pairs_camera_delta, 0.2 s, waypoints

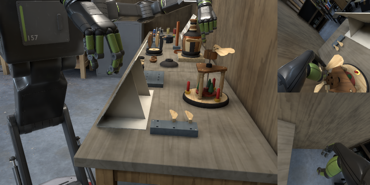R -79 -60 550, 0 93 36, 75 24 -62, 45, tips 15 17 124, 24 77 126, 6 77 125, -10 40 66, -22 40 59. L 286 -234 1077, 16 93 32, 19 -35 92, 1, tips 15 -35 124, 16 -57 126, 6 -44 67, -10 -41 60, -21 -40 54. Base. Camera 464, 1 -93 -36

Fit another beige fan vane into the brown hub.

R: position x=+0 y=+0 z=+0 grip=+1 thumb thumb_x=+0 thumb_y=+0 thumb_z=+0 index index_x=+0 index_y=+0 index_z=+0 middle middle_x=+0 middle_y=-1 middle_z=+0 ring ring_x=+0 ring_y=+0 ring_z=+0 little little_x=+0 little_y=+0 little_z=+0 | L: position x=+17 y=-6 z=+18 rotation rx=+0.5 ry=-3.2 rz=-1.4 grip=-1 thumb thumb_x=+0 thumb_y=-6 thumb_z=-1 index index_x=+1 index_y=+6 index_z=-2 middle middle_x=+0 middle_y=+0 middle_z=+0 ring ring_x=+0 ring_y=+0 ring_z=+0 little little_x=+0 little_y=+0 little_z=+0 | base forward=+0 left=+0 turn_left=+0.0
